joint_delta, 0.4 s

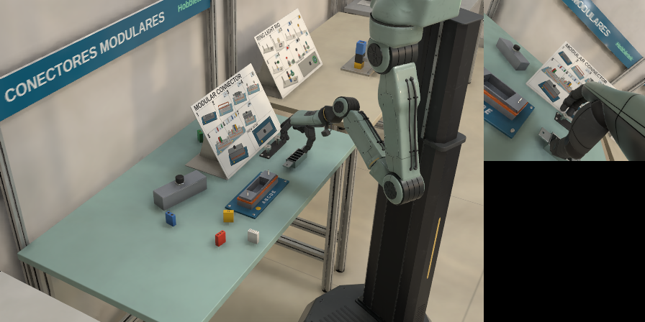R joints 99 -24 140 24 -69 -33, 127 -349 131, 4 -26 -97, 40 -88 25, 63, tips 19 15 149, 31 97 150, 8 97 150, -13 49 79. Torso joints 732. Base. Camera 1388 1144 1335, -47 -69 -55, -82 57 -1

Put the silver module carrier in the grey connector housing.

R544583434499416495501t500500500i500500500m500500500r500500499 B500500500
